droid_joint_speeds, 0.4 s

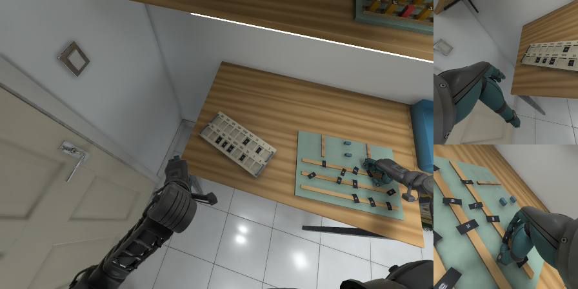R joints -42 35 49 84 83 -54 -55, 224 -692 11, 0 0 -100, 100 -2 0, 23, tips 16 20 106, 17 72 108, 6 44 74, -10 40 66. L joints 15 20 -51 136 -6 -107 52, 368 48 179, 0 0 -100, -100 0 0, 96, tips 15 12 123, 21 -106 124, 4 -106 125, -13 -107 122. Torso joints 555. Base. Head -15 66. Camera 217 -16 756, 39 -11 -92, -27 -96 0

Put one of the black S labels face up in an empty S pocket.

[0.00, 0.00, 0.00, 0.00, 0.00, 0.00, 0.00, 0.83, 0.001, 0.005, 0.000, 0.003, -0.014, 0.000, 0.000, 0.000, 0.000, 0.000, 0.000, 0.000, 0.00, 0.00, 0.00, 0.00, 0.00, 0.00, 0.00, 0.00, 0.000, 0.000, 0.000, 0.000, 0.000, 0.000, 0.000, 0.000, 0.000, 0.000, 0.000, 0.000, 0.000, 0.000, 0.000, 0.000, 0.00, 0.00]
